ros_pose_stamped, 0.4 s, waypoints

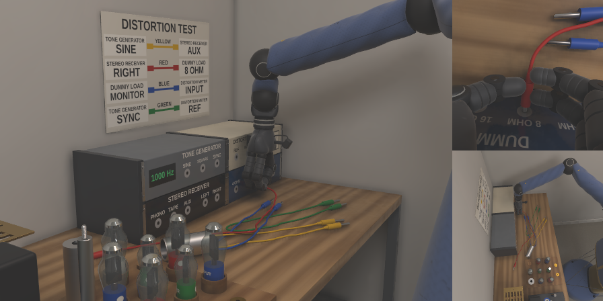R 890 -467 31, 3 1 -100, -29 96 0, 4, tips 0 -14 158, 15 12 159, -15 14 160. Base. Camera -6 528 403, 71 -68 -19, -69 -72 0
pose: {position: {x: 0.8895, y: -0.4668, z: 0.0308}, orientation: {x: -0.144, y: 0.989, z: 0.002, w: 0.018}}
gripper: {position: 0.0039}
thumb: {thumb_x: 0.0000, thumb_y: -0.0137, thumb_z: 0.1577}
index: {index_x: 0.0152, index_y: 0.0118, index_z: 0.1595}
middle: {middle_x: -0.0152, middle_y: 0.0136, middle_z: 0.1600}
base: {forward: 0.0000, left: 0.0000, turn_left: 0.000}

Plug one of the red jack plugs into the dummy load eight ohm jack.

pose: {position: {x: 0.8992, y: -0.4648, z: 0.0321}, orientation: {x: -0.144, y: 0.989, z: 0.002, w: 0.017}}
gripper: {position: 0.0000}
thumb: {thumb_x: 0.0000, thumb_y: -0.0118, thumb_z: 0.1569}
index: {index_x: 0.0152, index_y: 0.0100, index_z: 0.1588}
middle: {middle_x: -0.0152, middle_y: 0.0093, middle_z: 0.1587}
base: {forward: 0.0001, left: 0.0000, turn_left: 0.001}
